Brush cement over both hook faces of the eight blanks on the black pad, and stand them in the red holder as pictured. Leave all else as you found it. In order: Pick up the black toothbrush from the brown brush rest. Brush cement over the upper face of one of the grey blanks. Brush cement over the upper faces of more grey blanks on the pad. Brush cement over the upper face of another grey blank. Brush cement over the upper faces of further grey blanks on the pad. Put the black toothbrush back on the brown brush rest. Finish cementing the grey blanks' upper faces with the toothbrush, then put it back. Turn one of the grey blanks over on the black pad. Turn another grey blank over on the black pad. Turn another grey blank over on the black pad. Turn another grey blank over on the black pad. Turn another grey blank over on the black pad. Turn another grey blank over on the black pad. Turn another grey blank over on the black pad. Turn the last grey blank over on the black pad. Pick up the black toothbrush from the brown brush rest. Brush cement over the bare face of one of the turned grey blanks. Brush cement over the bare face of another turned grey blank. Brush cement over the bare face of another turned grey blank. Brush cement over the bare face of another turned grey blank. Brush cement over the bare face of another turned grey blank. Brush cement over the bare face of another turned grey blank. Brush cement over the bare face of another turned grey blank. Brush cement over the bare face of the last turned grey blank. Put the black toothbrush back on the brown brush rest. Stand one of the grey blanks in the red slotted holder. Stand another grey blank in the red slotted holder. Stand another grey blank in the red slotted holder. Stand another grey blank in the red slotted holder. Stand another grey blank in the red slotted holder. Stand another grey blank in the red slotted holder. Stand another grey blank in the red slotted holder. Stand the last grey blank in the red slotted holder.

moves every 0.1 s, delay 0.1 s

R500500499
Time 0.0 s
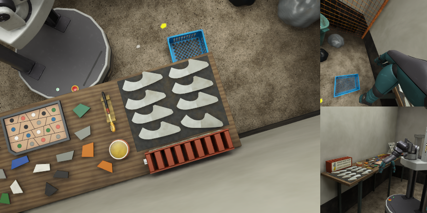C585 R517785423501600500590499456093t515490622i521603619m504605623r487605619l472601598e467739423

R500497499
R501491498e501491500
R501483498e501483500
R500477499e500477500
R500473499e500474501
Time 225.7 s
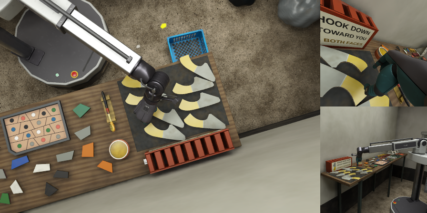C585 R489815271501600498453499411029t515514622i516579623m506536586r491531579l482533570e478762312

R536508501502491501500t500499500r500500499
R527509500501496500500t500504500m500500501l500500501
R514506500
R505502500t500502500i500497500
Rt501507499i501491500m500499497r500499497l501500499
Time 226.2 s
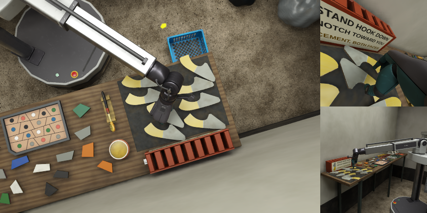C585 R501818272500600500461500408027t515515622i515578623m506536587r491532578l482532570e488765312

Rt500502500i500501500m500501500r500500499l500500501
Rm500500501
hold
Rt500499500
R499500500
hold
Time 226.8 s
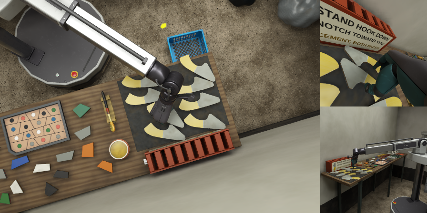C585 R501818272500600500461500408025t515517622i515578623m506536587r491532578l481532571e488765312

hold
R500506500
R500513500
R500516499
R500516499
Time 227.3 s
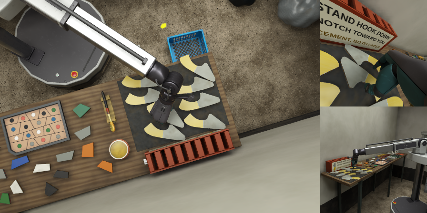C585 R501822272500600500461500408026t515517622i515579623m506536587r491532578l481532571e487769312

R500515499
R500513500
R500508500
R500503500
hold
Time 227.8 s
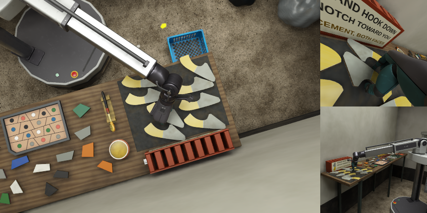C585 R501828272500600500461500408026t515517622i515579623m506536587r491532578l481532571e488774312

hold
Rt500503500i500496500
Rt500505500i500495500
Ri500495500
Rt500504500i500495500
Rt500503500i500496500
Rt500503500i500495500
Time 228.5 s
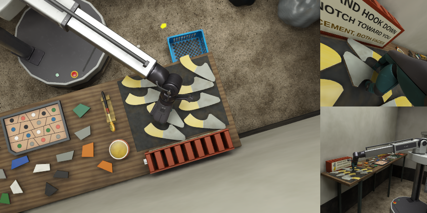C585 R501828272500600500461500408018t515522622i515573623m506536587r491532578l481532571e487774312

Rt500504500i500499500
Rt499500500i500498500
Rt500505499i501493499m500500499l501500499
Rt501510497i502487498m500499496r500499496l502500497
Rt501514496i502485497m500498496l502499496
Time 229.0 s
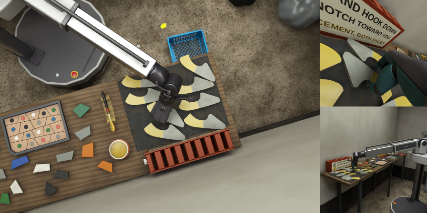C585 R501828272500600500461500408015t515523622i515570623m506536587r491532578l482532570e487774312

Rt501514496m500498496r500499496l502499496
R498500500500498500500t501514496m500498496r500499496l502499496
R496500500500494500500m500498496r500499496l501500496
R493499500500489500500m500499496r500499496l501500496
R489499500500485500500m500499496r500499496l501500496
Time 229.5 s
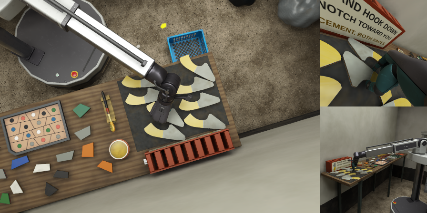C585 R500829272500600500467500406012t516524622i515569623m506533580r491530572l483531563e486774312

R487500500500483500500m500499496r500499496l501500496
R486500500500482499500m500499496r500499496
R487499501500481499500m500499496r500500496l500500498
R487499502500481500500m500500496r500500496
R487500501500482500500
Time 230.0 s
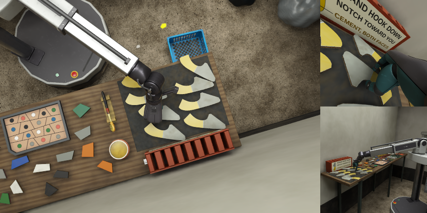C585 R493828272500600499500499400011t516524622i515569623m507532574r492529567l483531558e471773314

R487500501500482500500m500500497r500500496
R489500502501485500500
R491500501501489500500
R495499500500493499500
R498499500
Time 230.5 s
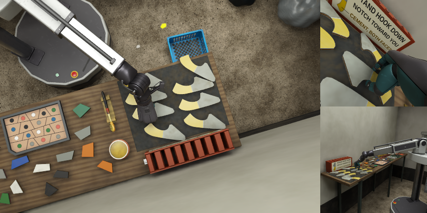C585 R487828273500600500528500404011t516524622i515569623m507532571r492529564l483531557e456773314

R500500500500499500500
hold
hold
Rt501507498i501493499r500500499l501500500
Rt501500500i499500500r500500501l501500500
Rt500499500i500501500r499500500l500500501
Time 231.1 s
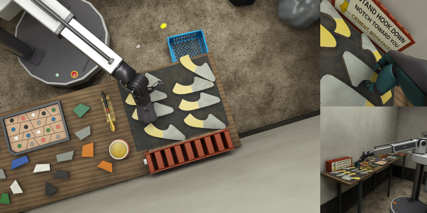C585 R487829273500600500529500404012t516524622i515569623m507532571r492529564l483531556e456773314

Rr500500499l500500501
Rt500499500i501501500r500500499
Ri500501500
Rt500496500i500504500m500500501r500500501
Rt499496500i499505500m500500506r500500504l500500502
Rm500502510r499502509l500501508
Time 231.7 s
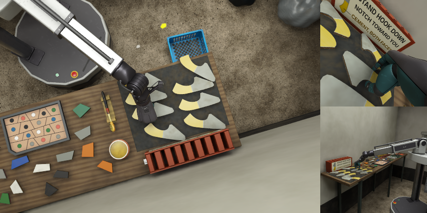C585 R487828273500600500529500404018t516520622i515574623m507532571r492529565l483530557e456773314

Ri500503500m500504512l500500506
Rr499502508l500501509
Rm499503506r500501503l500500505
R500495499r500501503l500500504
R500485500l500501502
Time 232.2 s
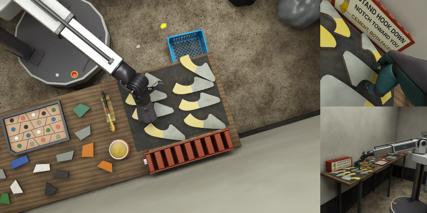C585 R487828273500600500529500404024t515518622i515578623m506536585r491531576l482531567e456773314

R500479500m500500501l500501502
R500478500l500501502
R500483499l500501502
R500492499
hold
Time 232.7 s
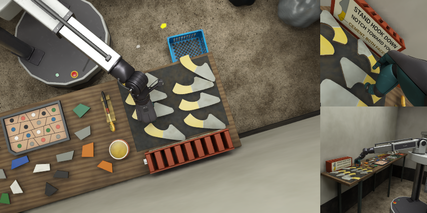C585 R487818273500600500529499404024t515518622i515578623m506536586r491532578l482532570e456765314

hold
hold
R500496500
R500493500
R501494500
hold
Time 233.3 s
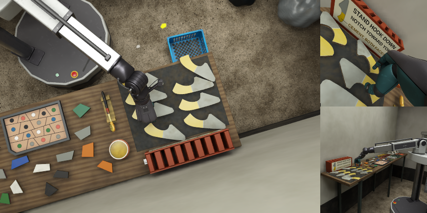C585 R487816273500600500528500404024t515518622i515578623m506536586r491532578l482532570e456762314

hold
hold
B501504500
B503516500
B506532500
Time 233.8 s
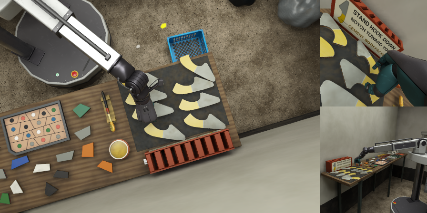C585 R488816274500600500528500404024t515518622i515578623m506536586r491532578l482532570e456762315

B508543500
R502500502 B509546500
B508541500
B506530500
B503515500
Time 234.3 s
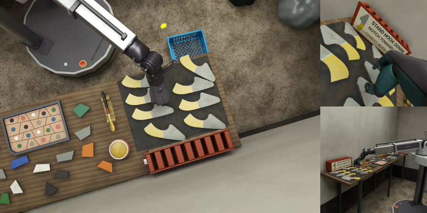C585 R503816294500600499529499404024t515518622i515578623m506536586r491532578l482532570e471762334

hold
hold
hold
hold
hold
